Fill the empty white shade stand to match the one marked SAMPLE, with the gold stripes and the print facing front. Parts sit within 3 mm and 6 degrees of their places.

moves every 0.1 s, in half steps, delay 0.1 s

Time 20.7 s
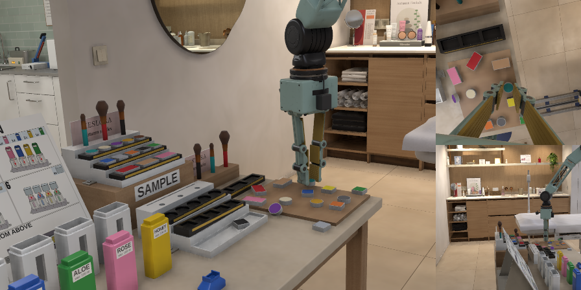C515 R552603566500600500583500555028e586430495

R404462426500488502500
R398472422498488504500
R396482421495486507500
R396484421495486509500
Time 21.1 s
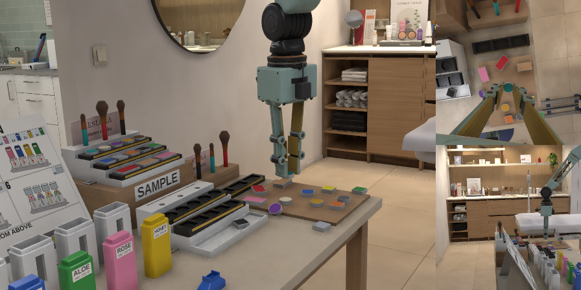C515 R535595553499600502579500561028e579425483

R397486419497484510500
R397490419497484510500
R395492419497484510500
R394492421495486509500
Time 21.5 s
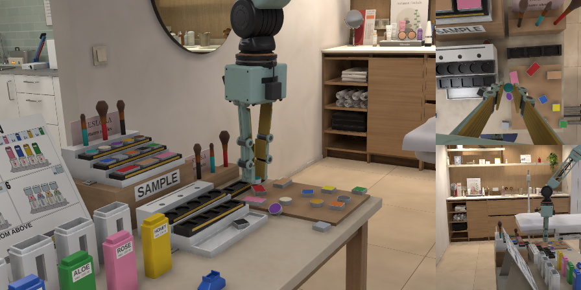C515 R514592537495600501572503569028e570422473

R394492421495486509500
R396494421497486510500
R395496419497486510500
R398498422497488510500
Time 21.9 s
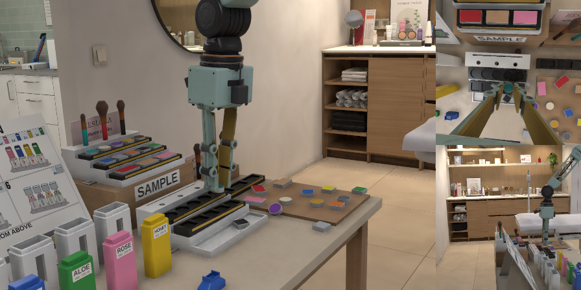C515 R493590520491600499565506576028e561422464

R411504433497490508500
R430508447
R454514466497496506500
R474516481
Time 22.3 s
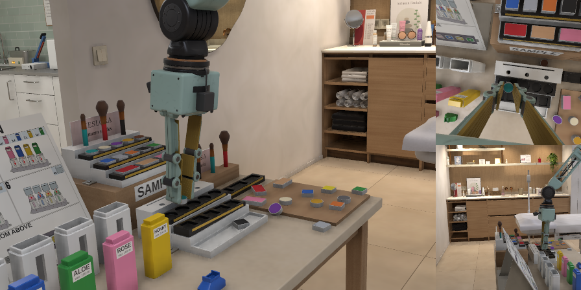C515 R475591506489599498559508580028e552424457

R491512495
hold
hold
hold
